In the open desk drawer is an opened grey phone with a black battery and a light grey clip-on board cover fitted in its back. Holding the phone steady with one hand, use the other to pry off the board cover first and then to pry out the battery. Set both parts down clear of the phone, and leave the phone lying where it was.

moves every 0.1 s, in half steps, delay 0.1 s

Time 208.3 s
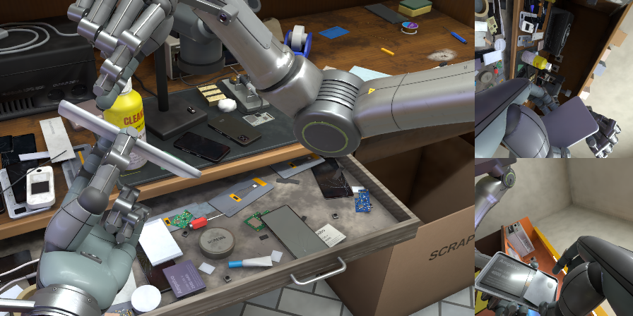C538 R468571368459562433519434428034t518520648i518591649m507552588r488548579l475546571e540612423 L471583359540438567530440426067t517486648i528401649m507401649r488449567l474450561e519650267

hold
hold
Rt500496501i500505501
Rt500487502i499516502
Rt500476501i500522501
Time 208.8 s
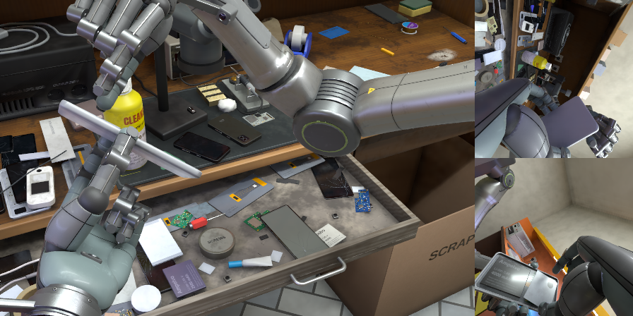C538 R468571368460562432519433428039t517517649i518595650m507552588r488548579l475546571e540612423 L471583359540438567531440426067t517486648i528401649m507401649r488449567l474450561e519650267

Rt500474498i500523498
Rt501482497i501516497
hold
Rt500497499 Lt505456489
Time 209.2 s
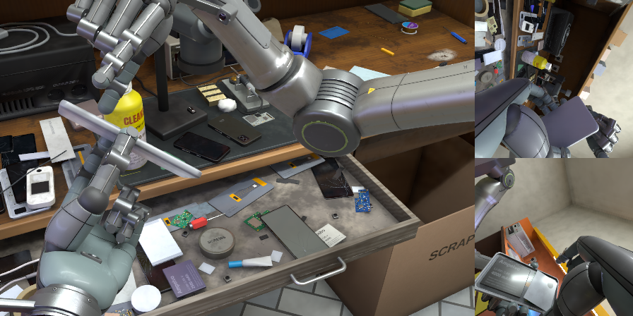C538 R468571368460562432519433428080t518489647i518622648m507552588r488548579l475546571e540612423 L471583359540438567531440426067t517486648i528401649m507401649r488449567l474450561e519650267

hold
Rt500504501i500498501
Rt500508501i500495501
Rt500511501i500492501
Rt500511500i500491500
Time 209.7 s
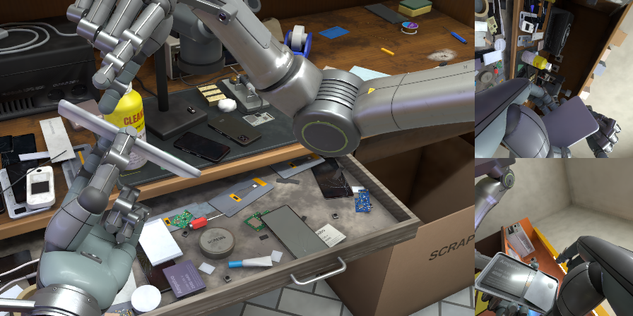C538 R468571368460562432519433428073t518494648i518618649m507552588r488548579l475546571e540612423 L471583359540438567531440426067t518486648i528401649m507401649r488449567l474450561e519650267

Rt500510500i500490500
Rt500510500i500490500
Rt500509499i500490499
Rt500510493i500490492
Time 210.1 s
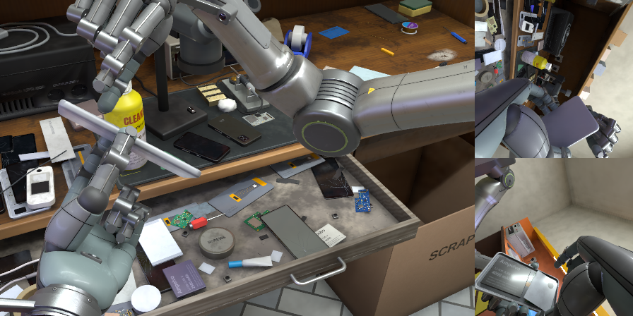C538 R468571368460562432519433428056t518506648i518606650m507552588r488548579l475546571e540612423 L471583359540438567531440426067t518486648i528401649m507401649r488449567l474450561e519650267

Rt500511485i500490487
Rt500505491i500496491
Ri500497493
Rt500501497i500500501
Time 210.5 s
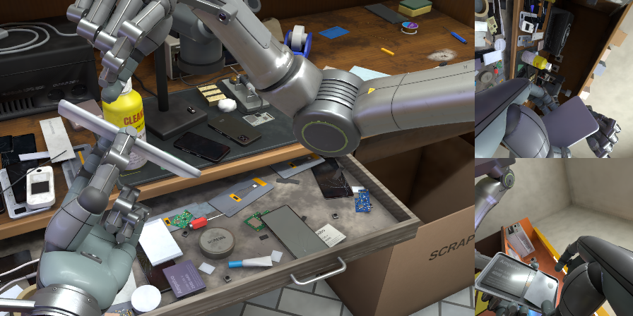C538 R468571368460562432519433428035t518519636i518593638m507552588r488548579l475546571e540612423 L471583359540438567531440426067t518486648i528401649m507401649r488449567l474450561e519650267

Ri500498496
Rt500501497i500499498
hold
R500498497
hold
R502500496
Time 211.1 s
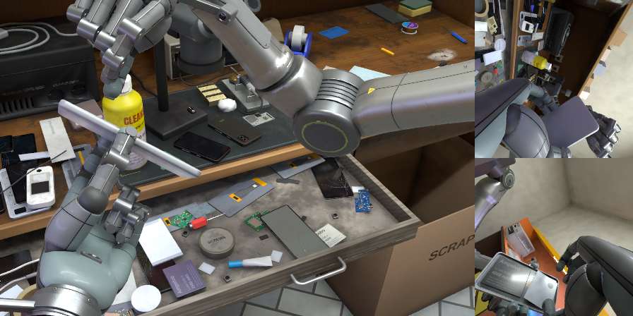C538 R468571368460562432519433428034t518520633i518591634m507552588r488548579l475546571e540612423 L471583359540438567531440426067t518486648i528401649m507401649r488449567l474450561e519650267

R502500496
R502500496
R500500497
R500500497
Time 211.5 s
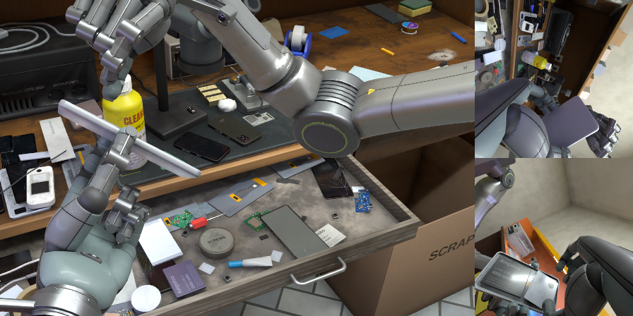C538 R468571367460562432519433428034t518520633i518591634m507552588r488548579l475546571e539612422 L471583359540438567531440426067t518486648i528401649m507401649r488449567l474450561e519650267

R500500497
R502500496501500502500
R502500496
R502500496
R500500497 Lt503456489
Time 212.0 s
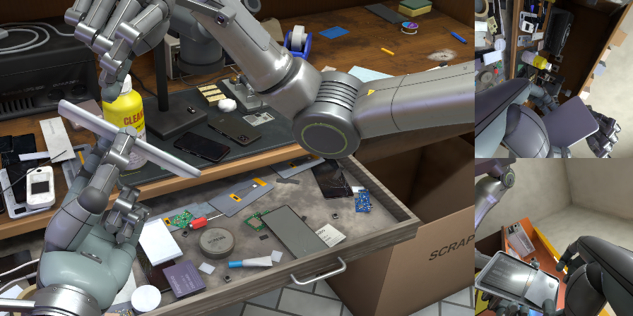C538 R468572367460562432519434428034t518520633i518591634m507552588r488548579l475546571e539612422 L471583359540438567531440426067t518486648i528401649m507401649r488449567l474450561e519650267

R500500497
hold
hold
hold
R501504492500498493500t499498503i499502503
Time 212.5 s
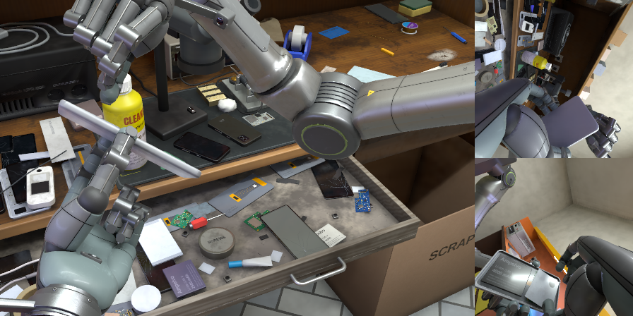C538 R467572366460562433520434428034t518520633i518591634m507552588r488548579l475546571e539612421 L471583359540438567531440426067t518486648i528401649m507401649r488449567l474450561e519650267

R499510486498498487500
R496514481498498487500t500499502
R494514482
R495512484
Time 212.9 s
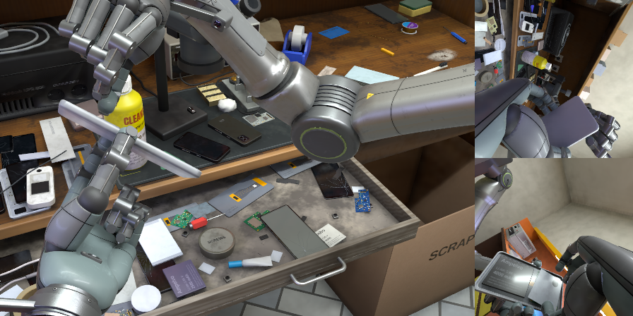C538 R467574365464563432516432428037t518518636i518593637m507552588r488548579l475546571e538613420 L471583359540438567531440426067t518486648i528401649m507401649r488449567l474450561e519650267

R496510488
R497506490
R498504491
R500502493
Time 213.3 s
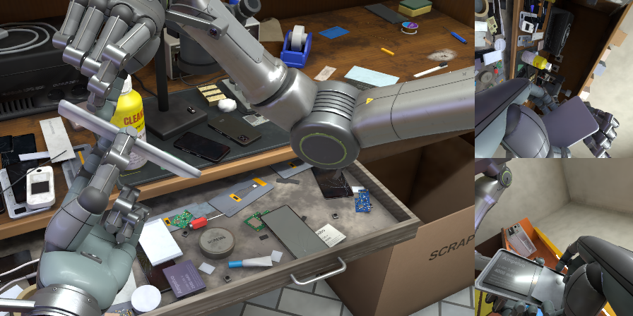C538 R466576363464563431516432429037t518518636i518593637m507552588r488548579l475546571e538614417 L471583359540438567531440426067t518486648i528401649m507401649r488449567l474450561e519650267

R501502494
hold
hold
hold
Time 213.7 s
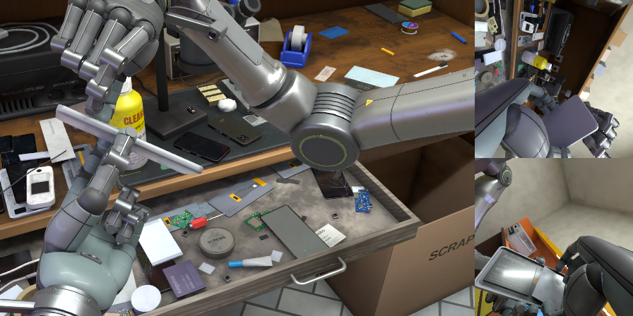C538 R466576362464564432516432428037t518518636i518593637m507552588r488548579l475546571e538614417 L471583359540438567531440426067t518486648i528401649m507401649r488449567l474450561e519650267

R500500497t500502497i501498497
R499502496502500499500t500503500i501498500r500500499
R498502494t500504499i500496499m500500497r500500496l500501497
Rt501500498i500500498m500500501r499500500l500500501
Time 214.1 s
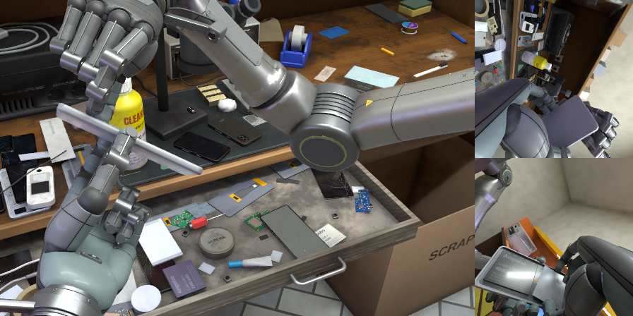C538 R465576362464564432516432428033t518520635i518591636m507552588r488548578l475546571e538614416 L471583359540438567531440426067t518486648i528401649m507401649r488449567l474450561e519650267

R502500496t500499500i500501500m500500501r500500501l500500501
Rt500502500i500498500m500500499r500500499l501500500
Rt500503499i500497499m500500496r500500496l501500497
hold
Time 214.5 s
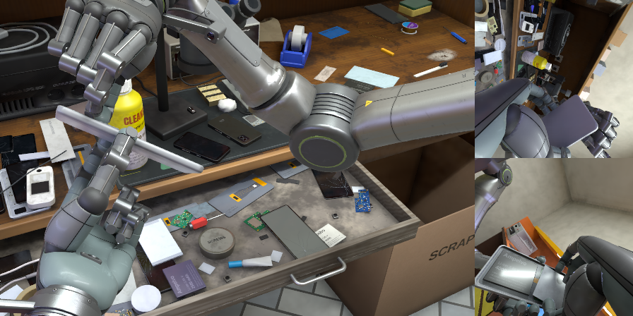C538 R465577362465564432516432428031t518522634i518589635m507552587r488548577l475547570e537614416 L471583359540438567531440426067t517486648i528401649m507401649r488449567l474450561e519650267

Rt500502499m500500496r500500496l500500497
Rt500500499i500500499m500500496l500501497
Rt500501500i500499500r500501498l500501498
Rt500502500i500498500
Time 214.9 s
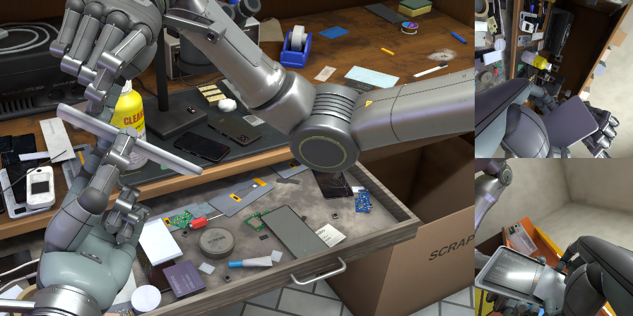C538 R465577362465564432516432428032t518522632i518590634m507552581r488548573l475547566e537614416 L471583359540438567531440426067t517486648i528401649m507401649r488449567l474450561e519650267

Rt500503499i500498499m500501499r500501499l500500499
Rm500501499r500501498
Rm500500499l500501499
Rm500500499
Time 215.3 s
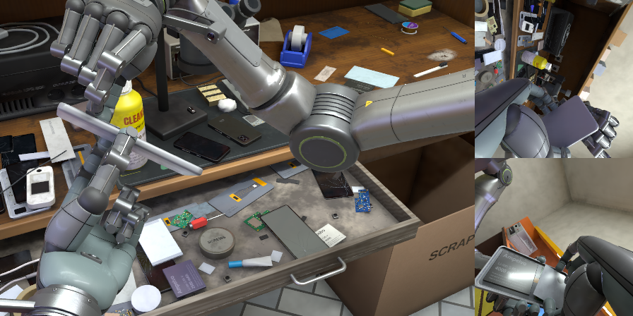C538 R465577362465564432516432428032t518522632i518590633m507552580r488549571l474548564e537614416 L471583359540438567531440426067t517486648i528401649m507401649r488449567l474450561e519650267

hold
hold
R504496502500502503500
R506494505
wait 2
